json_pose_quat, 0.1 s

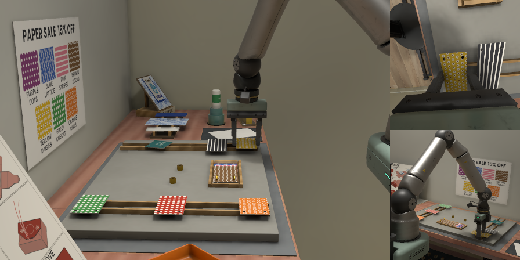R 433 -225 43, 0 0 -100, 100 -1 0, 56. Base. Camera 490 1142 422, 6 -97 -24, -100 -6 -1
{"arm": {"position": [0.433, -0.225, 0.043], "rotation": [0.002, 0.709, 0.705, -0.001], "gripper": 0.056}, "base": [0.000, 0.000, 0.000]}

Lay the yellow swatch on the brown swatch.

{"arm": {"position": [0.433, -0.221, 0.056]}}
